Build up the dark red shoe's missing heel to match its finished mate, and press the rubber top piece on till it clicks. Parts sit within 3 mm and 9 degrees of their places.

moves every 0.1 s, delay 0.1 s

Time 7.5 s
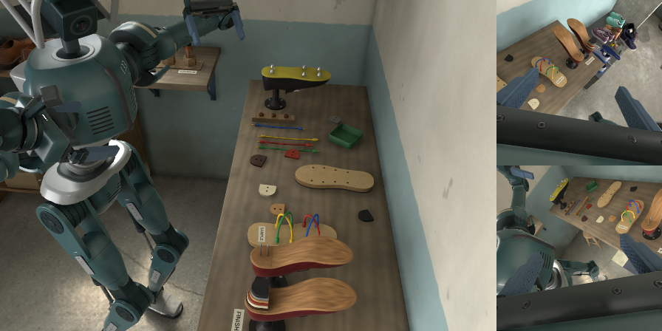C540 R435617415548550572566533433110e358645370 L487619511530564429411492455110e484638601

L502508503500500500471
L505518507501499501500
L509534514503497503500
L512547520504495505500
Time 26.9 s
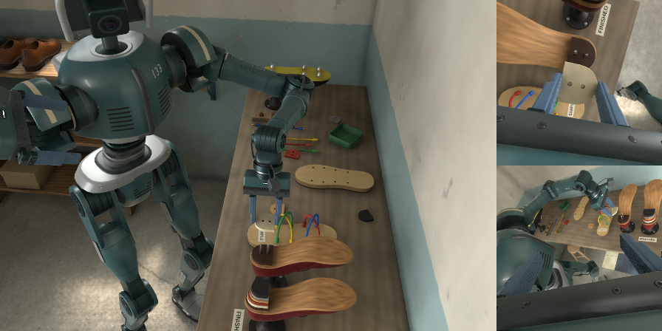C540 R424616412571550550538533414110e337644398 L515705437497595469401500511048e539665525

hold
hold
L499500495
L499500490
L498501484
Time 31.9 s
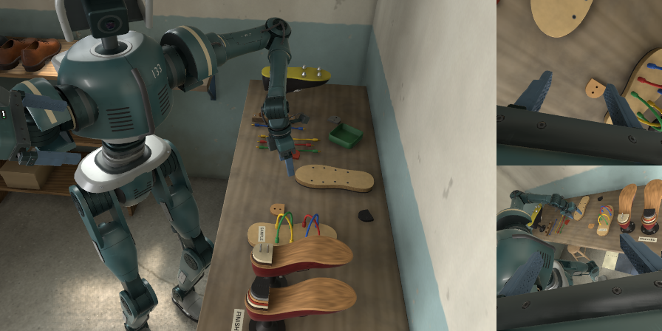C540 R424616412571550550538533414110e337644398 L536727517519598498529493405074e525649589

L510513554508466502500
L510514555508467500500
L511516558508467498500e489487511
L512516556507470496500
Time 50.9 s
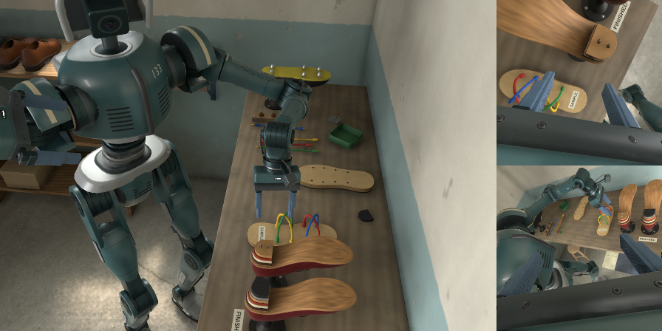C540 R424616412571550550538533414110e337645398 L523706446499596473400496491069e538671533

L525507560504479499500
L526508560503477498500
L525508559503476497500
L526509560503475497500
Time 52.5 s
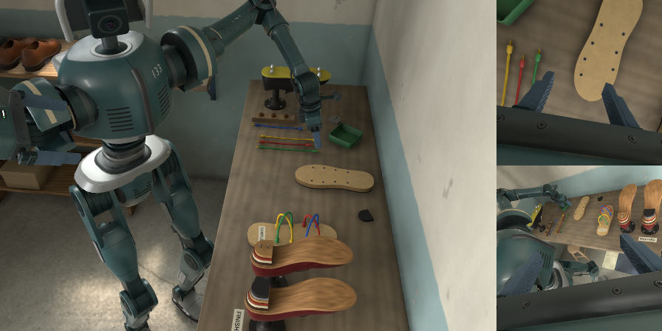C540 R424616412571550550538533414110e337645398 L564722547525597503500503400069e513632599

L522513559501475502500
L522514560501475501500
L522514559501476500500
L522515557502478499500
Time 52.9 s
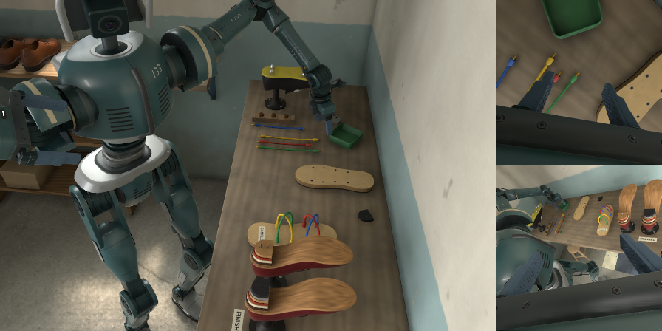C540 R424616412571550550538533414110e337645398 L574728573520597511537503407069e512630599

L522515557502479498500e507516498
L522516558502480497500
L523516558502481496500
L521516555502483496500
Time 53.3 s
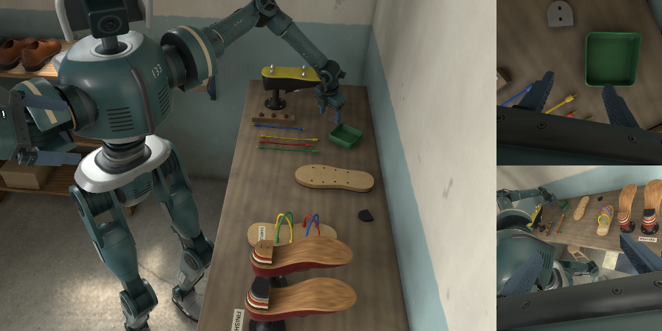C540 R424616412571550550538533414110e337644398 L583734597517597519564504423069e515636598

L519516548501487496500
L515514537501490497500
L510511524501494497500
L505507511501497498500
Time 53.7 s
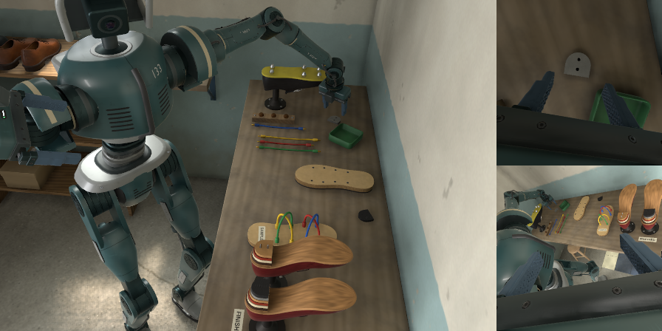C540 R424616412571550550538533414110e337644398 L591741617517596524579501438069e521645593

L501503504
L500501501
L500501500
hold
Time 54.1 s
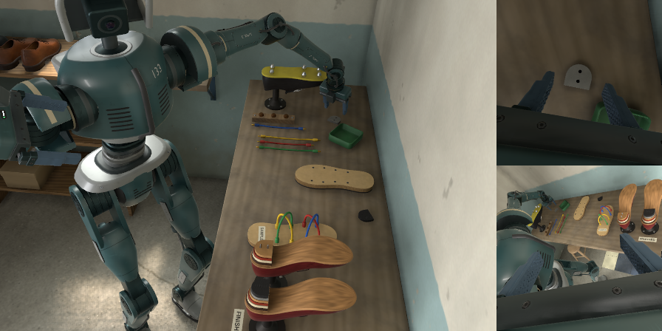C540 R424616412571550550538533414110e337644398 L592743620518595525581500441069e522648592

hold
L500508498
L500517497
L500523497
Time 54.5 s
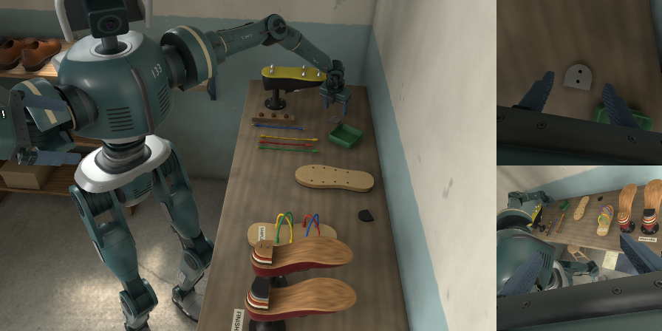C540 R424616412571550550538533414110e337644398 L592745620518595525580500441069e523648592

L500523499
L500519500
L500512500
L500505500
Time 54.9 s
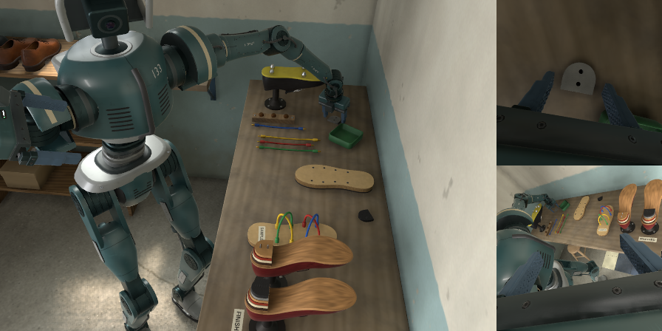C540 R424616412571550550538533414110e337644398 L592754619518595525581500441069e525656588

hold
hold
L500500500500500500460
L500500500500500500460
L501499501500500500460
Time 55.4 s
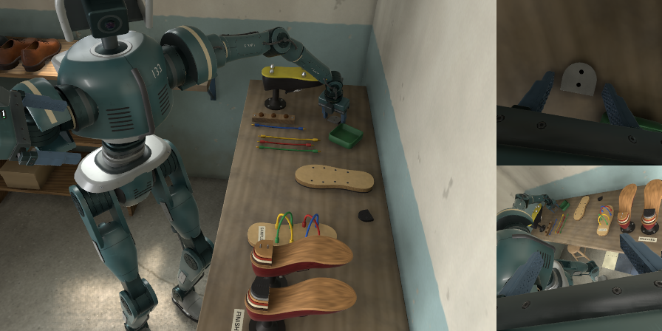C540 R424616412571550550538533414110e337644398 L592754619518595525580500441066e525657587

L501499501500500500460
L500500500500500500460
L499501499500500500490
L500500500500500500490
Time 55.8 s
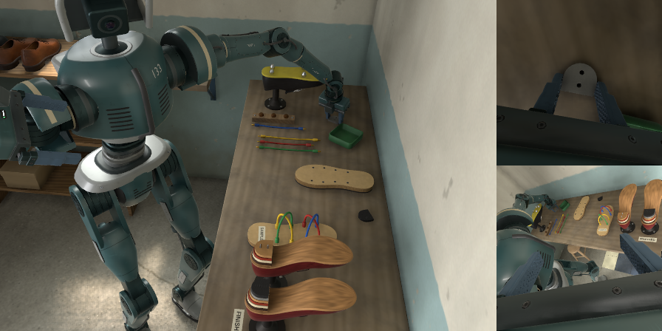C540 R424616412571550550538533414110e337644398 L592754619518595525580500441046e525657587

L500500500500500500490
L500499500
L500492500
L500481499500501501500
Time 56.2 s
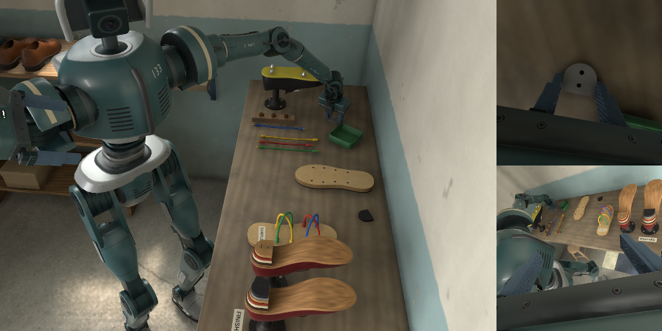C540 R424616412571550550538533414110e337644398 L592754619518595525580500441046e525657587

L497468490501506503500
L493460478501512505500
L488462464501518506500
L485469453502523508500
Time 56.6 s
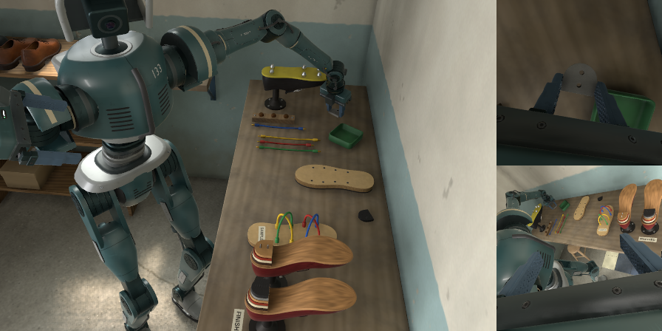C540 R424616412571550550538533414110e337644398 L590740613517596524573505431046e521646593

L483475445502527509500
L482478443502529508500
L482480442501532507500
L482482443501533507500e493495505
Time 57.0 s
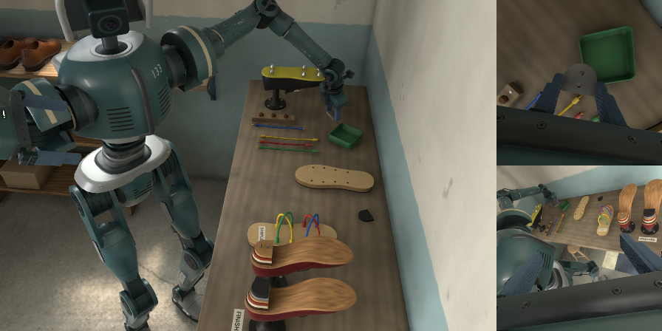C540 R424616412571550550538533414110e337645397 L583729590516596522539514409046e515636598

L483484443500534506500
L483486444500534504500
L483487445500535502500
L484488446500535501500
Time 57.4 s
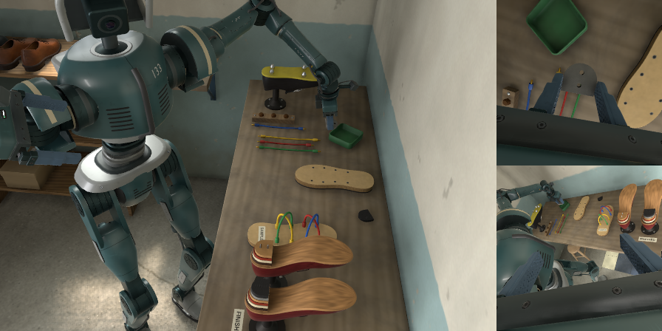C540 R424616412571550550538533414110e337644398 L576722567518597515489517402046e513634599

L485488447501535500500
L485489449501534499500
L485489449501535498500
L485489450502534498500
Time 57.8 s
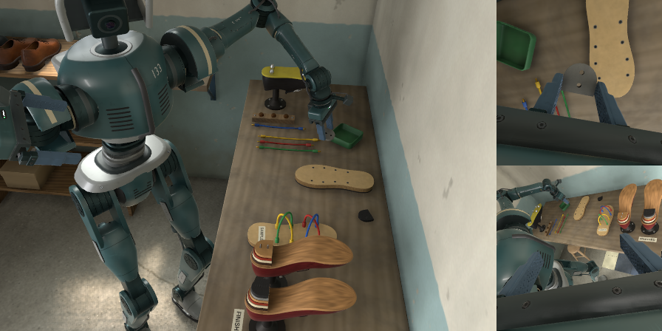C540 R424616412571550550538533414110e337644398 L569717545524597505443519420046e515635598

L485490449503534499500
L485490450504534500500
L485491450504534501500
L484491450505535501500
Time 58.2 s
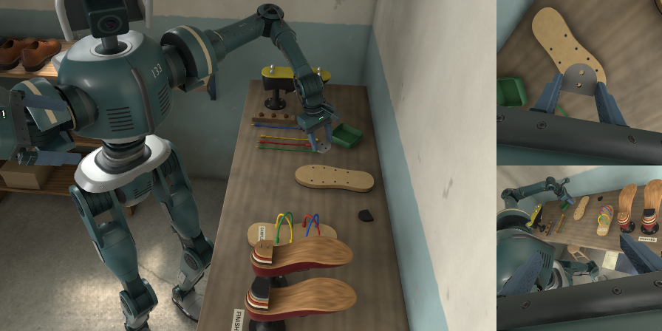C540 R424616412571550550538533414110e337644398 L563713524526596498412523459046e521641594

L484492451505534503500
L483492452506533505500
L482492451506534506500
L482493452506534507500e521524455
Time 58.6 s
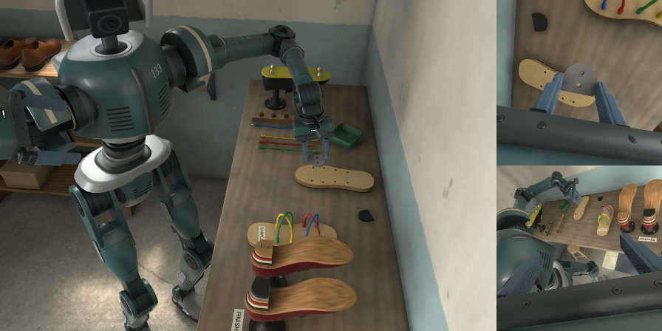C540 R424616412571550550538533414110e337644398 L555709503519598494402519509046e530653582

L482493452505533509500e519520450
L482493452505533510500e517514446
L481494451504533511500e513512444
L480494450503533511500
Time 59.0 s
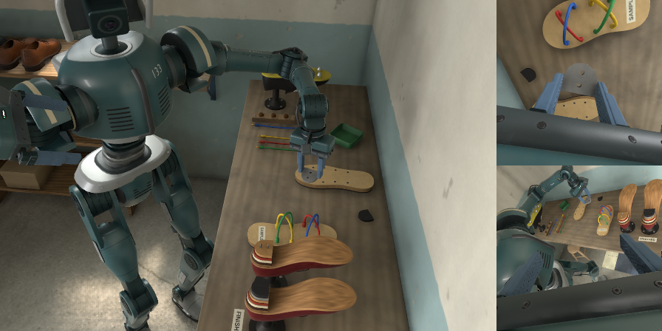C540 R424616412571550550538533414110e337645397 L548706482502600496417504556046e538662561

L480495450502532511500
L479495447500533512500
L479495445498532512500e498495440
L478496443497532511500e494489439
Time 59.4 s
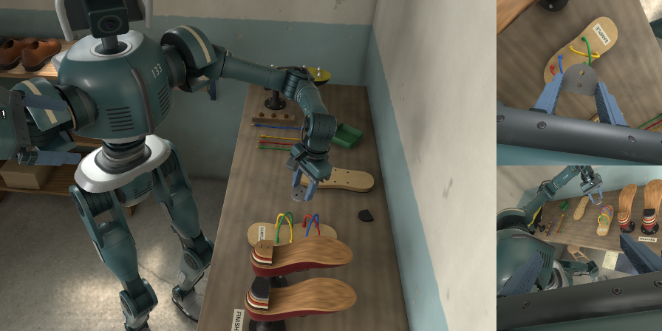C540 R424616412571550550538533414110e337644398 L539704460484599501453491588046e540665536

L479497442495530509500e488491439
L480500442494528508500e481496440
L482505447493523506500
L485508455494518504500
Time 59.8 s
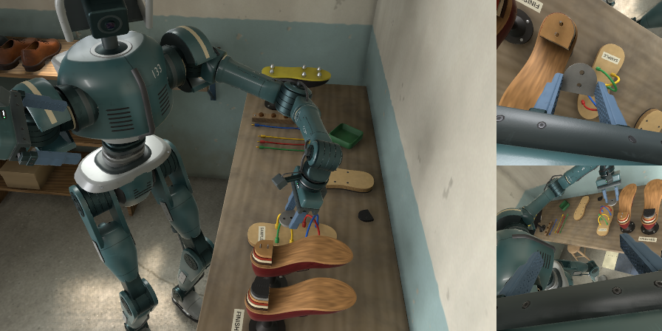C540 R424617412571550550538533414110e337645397 L530703436472596505494494600046e535662510

L491511471495512502500
L495511485497508501500
L499508495
hold
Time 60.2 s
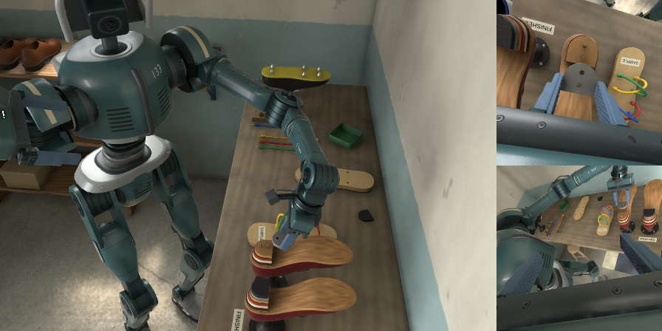C540 R424616412571550550538533414110e337645397 L526707425469595504511500599046e528662496

hold
L500500500
L499500500
L494500500
L488500501
